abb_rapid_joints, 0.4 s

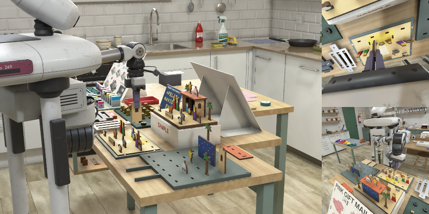R joints -80 112 88 81 69 95 15, 690 343 1005, 0 0 -100, -29 -96 0, 5. Torso joints 571. Base. Camera -355 -1253 1483, 57 78 -25, 81 -59 -1
MoveAbsJ [-80.1,111.6,88.4,81.0,68.8,94.9,15.1], vmax, fine, tool0;
g_MoveTo 5.2;
Set_torso [571.3];
Set_base [0.0,0.0,0.0];

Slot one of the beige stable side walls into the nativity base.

MoveAbsJ [-80.7,107.6,92.0,79.4,72.6,91.0,15.6], vmax, fine, tool0;
g_MoveTo 0.4;
Set_base [0.1,-0.1,0.0];
